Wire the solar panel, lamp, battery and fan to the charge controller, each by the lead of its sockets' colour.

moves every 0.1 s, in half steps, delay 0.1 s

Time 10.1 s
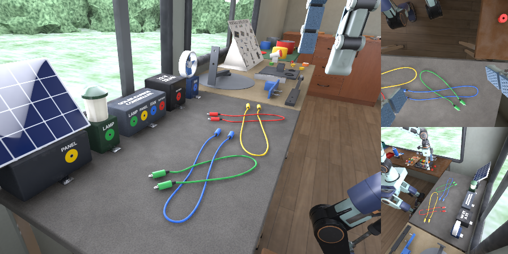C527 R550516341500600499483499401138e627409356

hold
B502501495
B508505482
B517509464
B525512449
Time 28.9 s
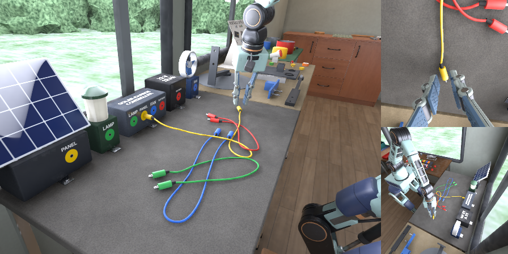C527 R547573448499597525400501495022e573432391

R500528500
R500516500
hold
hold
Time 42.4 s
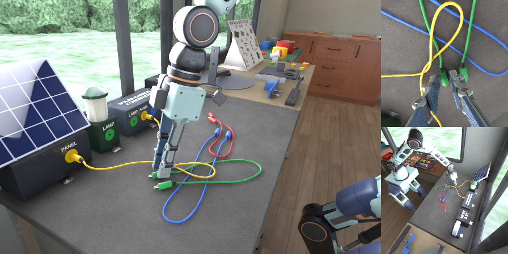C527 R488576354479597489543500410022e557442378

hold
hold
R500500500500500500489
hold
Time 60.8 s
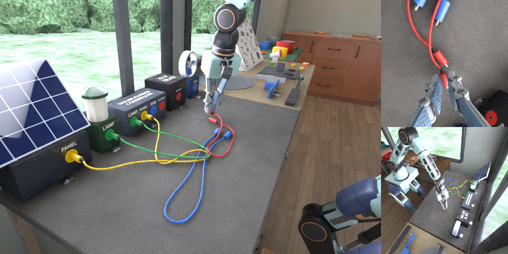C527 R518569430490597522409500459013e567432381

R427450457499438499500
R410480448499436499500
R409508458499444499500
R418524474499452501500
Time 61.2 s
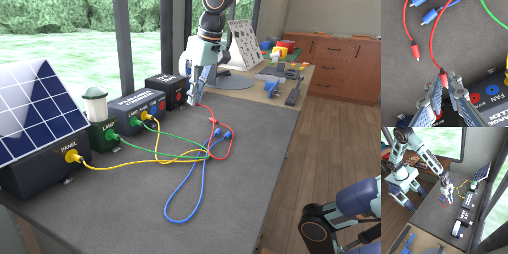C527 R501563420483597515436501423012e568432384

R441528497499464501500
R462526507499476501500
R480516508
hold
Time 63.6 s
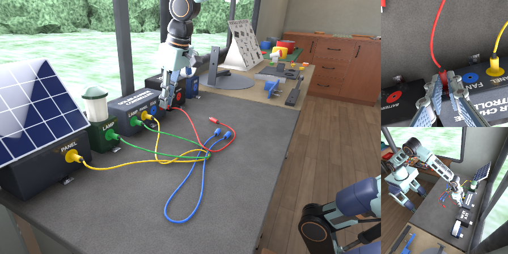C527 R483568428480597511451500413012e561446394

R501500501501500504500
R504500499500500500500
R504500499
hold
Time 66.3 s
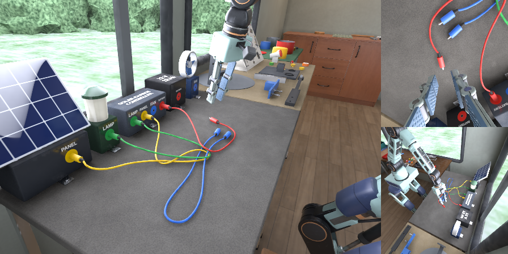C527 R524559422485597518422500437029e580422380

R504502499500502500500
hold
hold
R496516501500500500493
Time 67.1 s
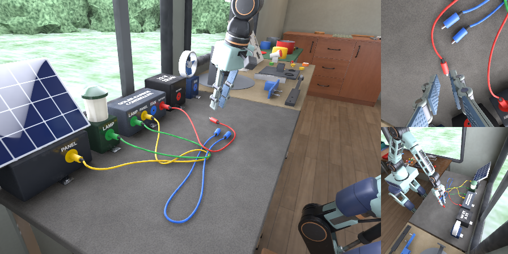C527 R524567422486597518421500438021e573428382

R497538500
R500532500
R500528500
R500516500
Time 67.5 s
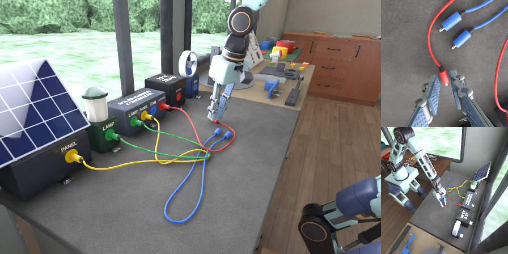C527 R523575422486597519421500438022e568432384

hold
R500500500
R500500500501500501489
hold
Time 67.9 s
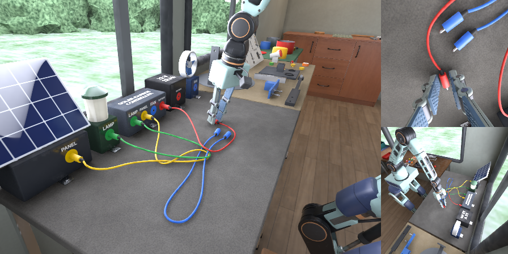C527 R523577422485597519421500438022e568433384

hold
hold
hold
hold
R497478503499494499493
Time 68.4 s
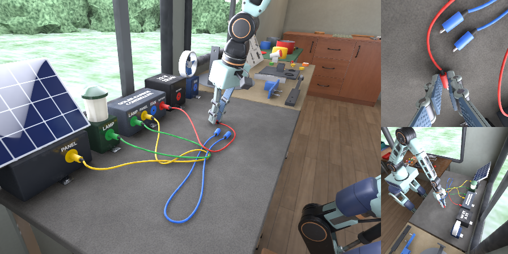C527 R523577422485597519421500438013e568433383

R491456508499486499493
R484438521500478500494
R473436535500474500500
R457454556499470499500
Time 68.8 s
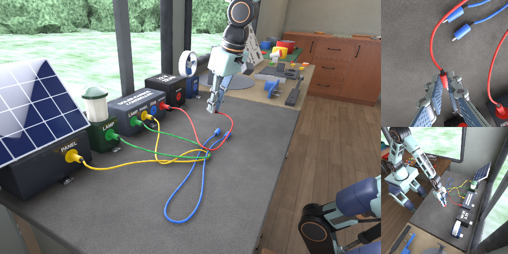C527 R520565427483597517431500427012e576427387

R447480569499470499500
R443506567497472500500
R447518555499476501500
R456526538501482501500
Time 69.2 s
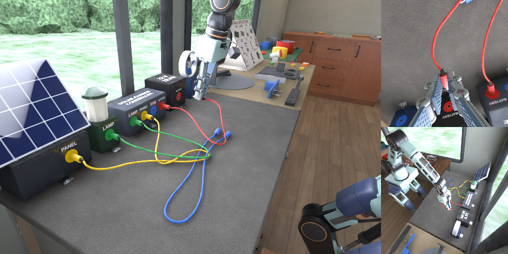C527 R508564440481598511448500415012e576436401

R469524522501490501500
R483514511501496501500
hold
hold
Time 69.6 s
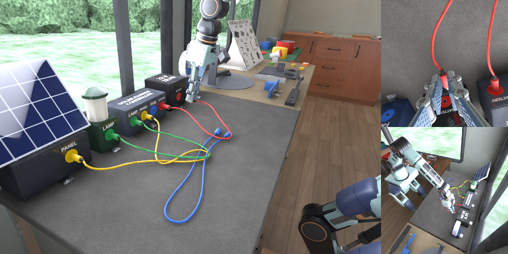C527 R504567443480597511452500412012e574440404

hold
hold
R500502500
R497502506
R491502520
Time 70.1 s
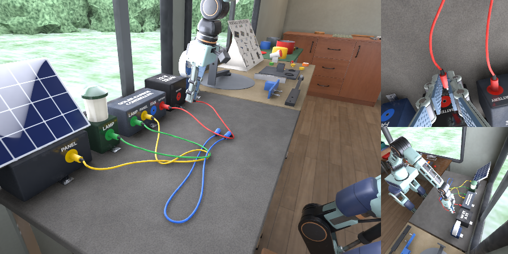C527 R504568443480597511452500412012e573441404

R488500528
R487500527501500501500
R486500517
R484500513
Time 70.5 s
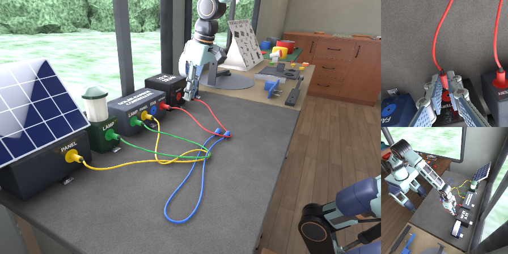C527 R501568448480597511452500412012e572444407

R484500510
R484498510501500501500
R483498508
R480496511501500504500
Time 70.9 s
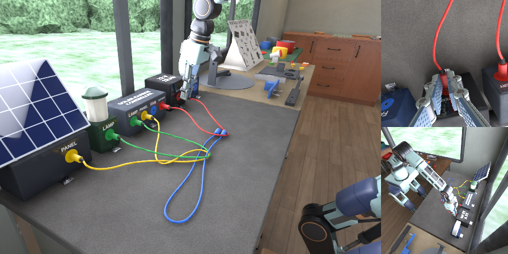C527 R498568450480597511452500412012e571446407

R476496512503500506500
R472496517504500507500
R470494518
hold
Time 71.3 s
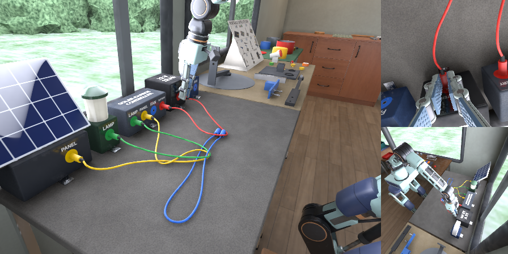C527 R497568451480597511452500412013e570448408

R479492512
hold
hold
R489496506
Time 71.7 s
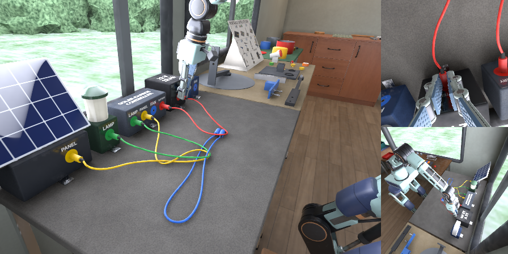C527 R496568451480597511452500412012e570448408

R496500501504500504500
R501500499501500501500
R503500497
R503500497499500499500
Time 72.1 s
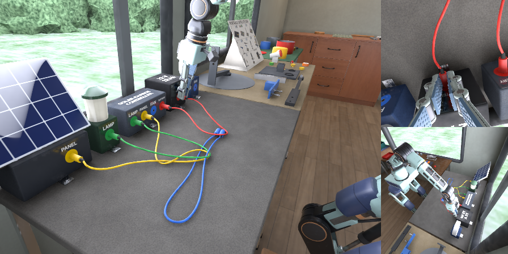C527 R496568451479597512452500412012e570447408

hold
hold
R504502496500500500510
R504502496500500500508
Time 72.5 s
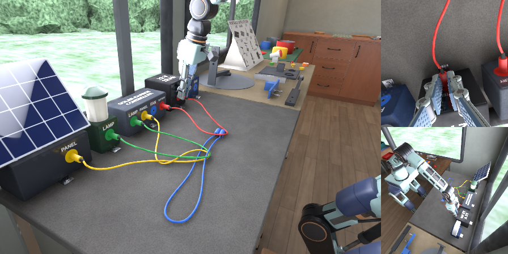C527 R496568451479597512452500412014e570447407

hold
hold
R501496501499500499508
R506480497
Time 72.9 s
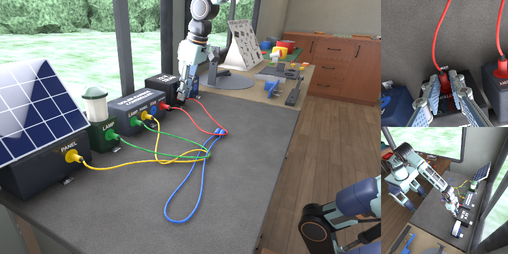C527 R497568451480597511452500412021e570447407

R513464490500502500500
R523460475500514500500
R530466456500532500500
R536480431500552500500
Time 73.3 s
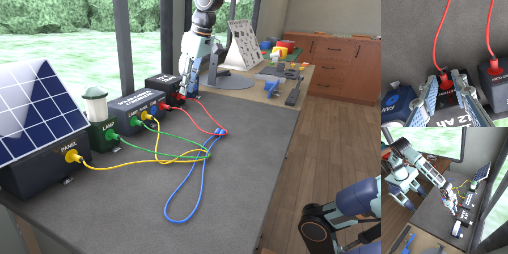C527 R500561447480597513446500416028e573441404

R543488410500570500500
R548492403501578499500
R549492402501582499500e486466388
R552492399501584499500
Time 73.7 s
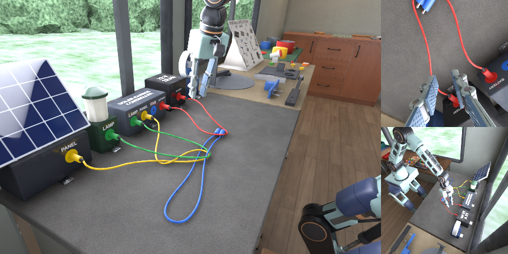C527 R511558425490597522408499461028e570428378

R553494400501584499500
R548498406499578499500
R543506416499570499500
R535510435500554497500
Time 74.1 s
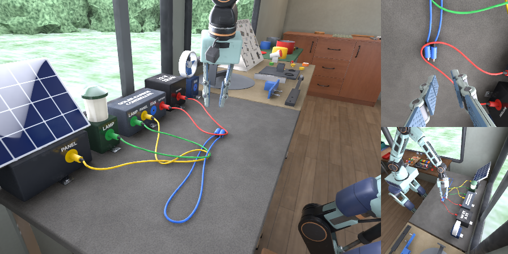C527 R522558405504597523402499519028e570425359

R523512455501536499500
R512510477500520500500
R504504493
hold
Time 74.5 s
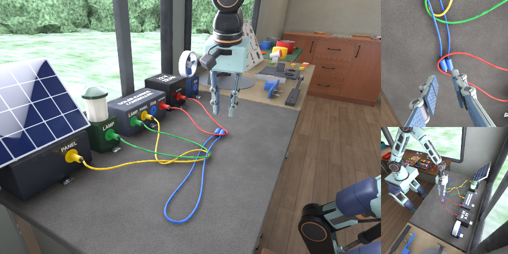C527 R525560399508597523406500535028e569426354

hold
R493504501499486499493
R487510504497470500500
R482514507497456500500
R479516507496446499500
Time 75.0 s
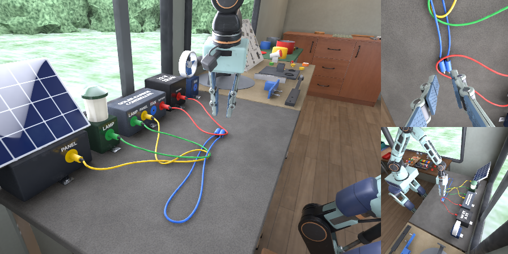C527 R523561400505597522402500521021e569426357

R474518505494442500500
R473520507494440500500
R476520507494438500500
R474518505497438500500
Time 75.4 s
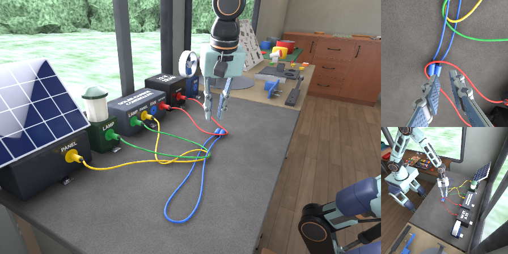C527 R518565401496598519403501477021e568427365

R476516507497442500500
R477518505496448499500
R484526504496462499500
R491532503497478500500
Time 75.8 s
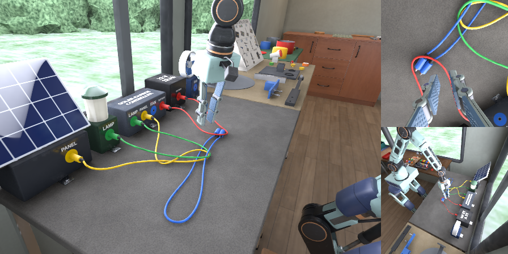C527 R513569402491598515418501443021e568429373

R497534500
R499532499500498500479
R500520500
hold
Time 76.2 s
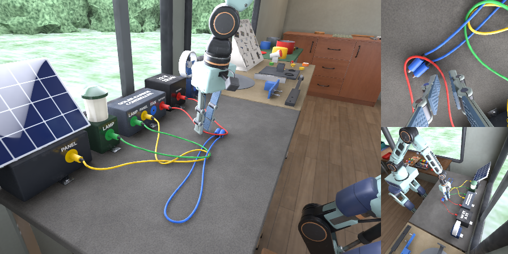C527 R512576402490599513424501435014e564434377

hold
hold
hold
hold
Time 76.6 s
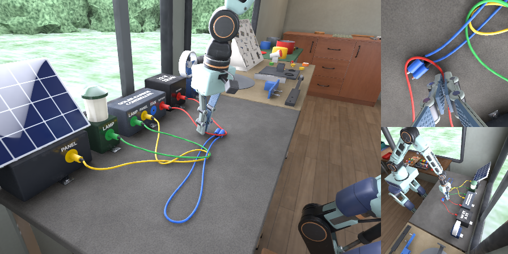C527 R512576403490599513424501435003e564434377

hold
R500478500
R503460506500498503500
R510460527500490503500
R518476550500482500500
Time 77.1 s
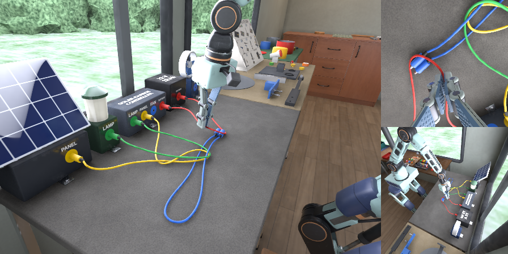C527 R513570405488598513426500432003e568430378

R523494570500474500500
R525506579500470500500
R523518572499472501500
R519526554500480500500
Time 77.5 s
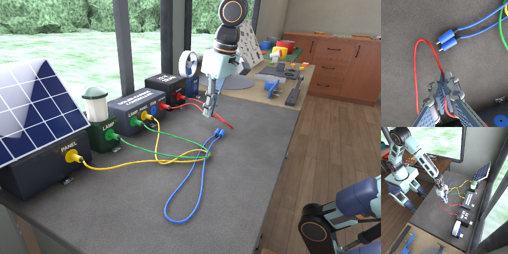C527 R518571420486598510441500419003e575431392

R512532538500486500500
R508532526500490500500
R504520513
hold
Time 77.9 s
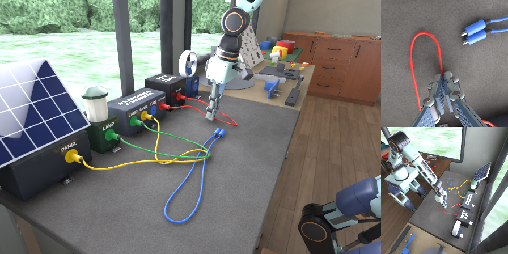C527 R520577426485598509448499415003e575435400

hold
R500500500500500500517
hold
hold
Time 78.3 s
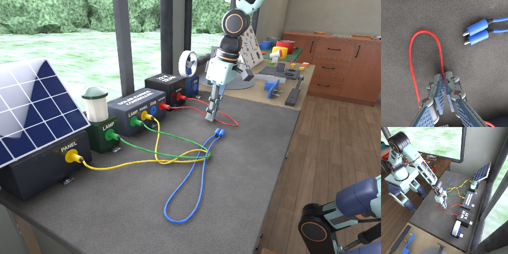C527 R520577426485598509448500415015e575435399

hold
R500496500500500500508
R500480500
R500460497501504499500
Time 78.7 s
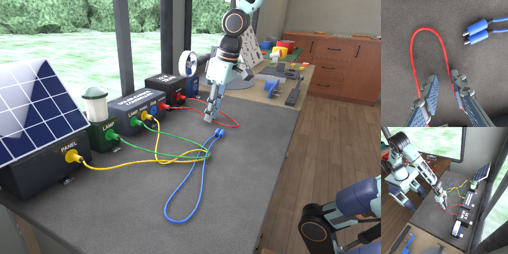C527 R520575426485598509448500415028e576434399

R502454490503518500500
R502462482501536501500
R503474472501554501500
R505480465503566500500e475482423
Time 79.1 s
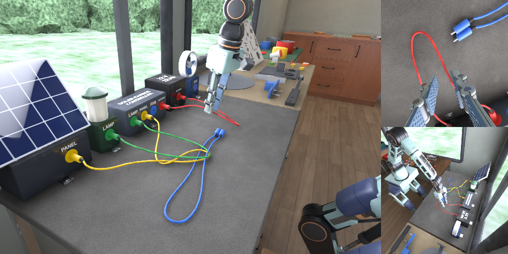C527 R520567424486598513433500426028e577429392

R505484459504574501500e473486418
R503484460504576501500
R505484462504576501500
R505484462506574500500
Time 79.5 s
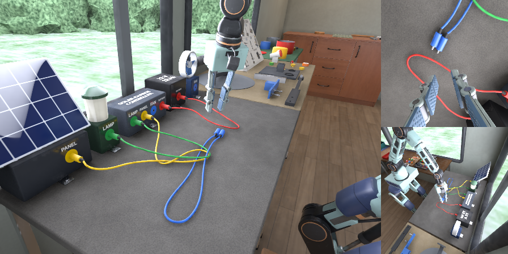C527 R522563414495598521402500479028e571426371

R505484462504572499500
R505486465504568499500
R505488473503552500500
R503492480501538499500
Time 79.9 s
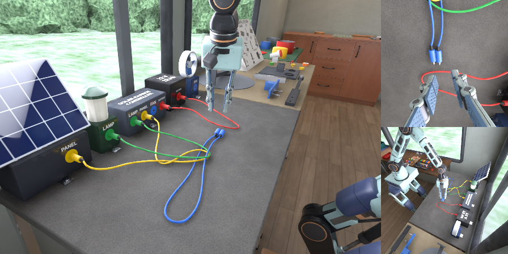C527 R523560406506597523404500527028e567427359

R502496490501520499500
hold
R500500500500500500500
hold
